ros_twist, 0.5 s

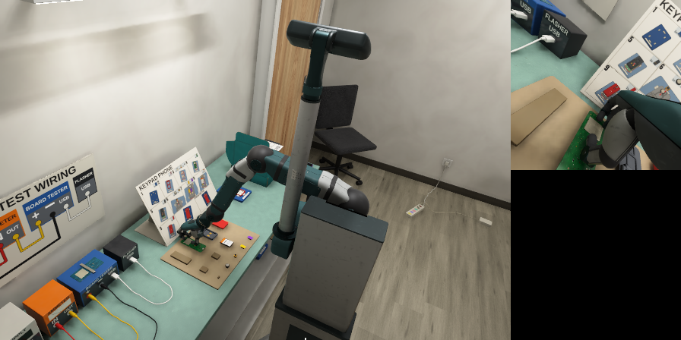R -2 615 10, -8 1 -100, 3 100 1, 17, tips 17 25 106, 17 70 107, 6 44 74. Base. Camera -913 -52 1150, 77 33 -55, 44 -89 9

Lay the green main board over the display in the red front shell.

twist: {linear: {x: 0.000, y: 0.001, z: 0.000}, angular: {x: 0.00, y: 0.00, z: 0.00}}
gripper: {position: 0.009}
thumb: {thumb_x: 0.001, thumb_y: 0.010, thumb_z: 0.001}
index: {index_x: 0.000, index_y: -0.012, index_z: 0.002}
middle: {middle_x: 0.000, middle_y: 0.000, middle_z: 0.000}
cmd_vel: {linear: {x: 0.000, y: 0.000}, angular: {z: 0.000}}
